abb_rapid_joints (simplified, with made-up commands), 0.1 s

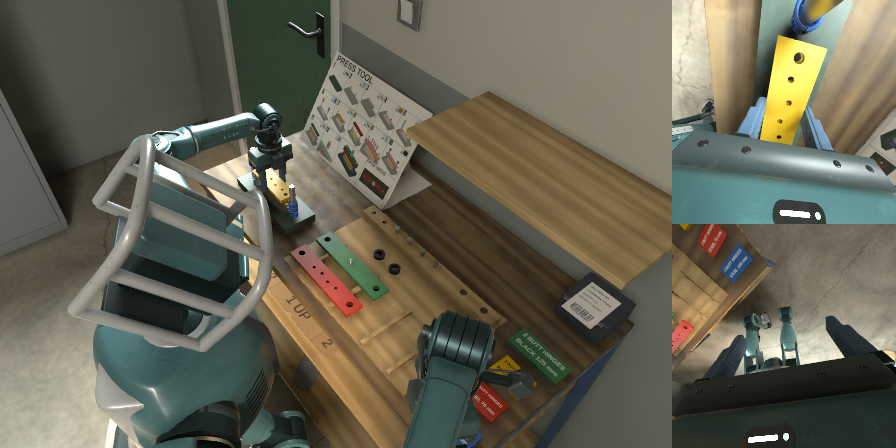R joints 140 43 -108 105 -51 98 -121, 375 -181 337, 0 0 -100, 0 -100 0, 110. L joints 89 117 -94 91 -90 85 -89, 184 667 78, 0 0 -100, 88 47 0, 48. Torso joints 337. Base. Camera 194 -481 1055, 10 70 -71, 99 -14 0
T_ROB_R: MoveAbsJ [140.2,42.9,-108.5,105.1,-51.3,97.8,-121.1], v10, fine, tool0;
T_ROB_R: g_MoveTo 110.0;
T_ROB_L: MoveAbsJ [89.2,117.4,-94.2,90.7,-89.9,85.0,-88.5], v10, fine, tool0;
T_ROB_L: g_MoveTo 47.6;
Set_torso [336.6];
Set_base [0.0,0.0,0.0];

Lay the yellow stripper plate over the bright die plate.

T_ROB_R: MoveAbsJ [140.2,43.0,-108.5,105.2,-51.4,97.8,-121.2], v10, fine, tool0;
T_ROB_L: MoveAbsJ [89.1,117.4,-95.1,91.0,-89.9,84.0,-88.3], v40, fine, tool0;
T_ROB_L: g_MoveTo 36.2;
Set_base [-0.1,0.2,0.0];
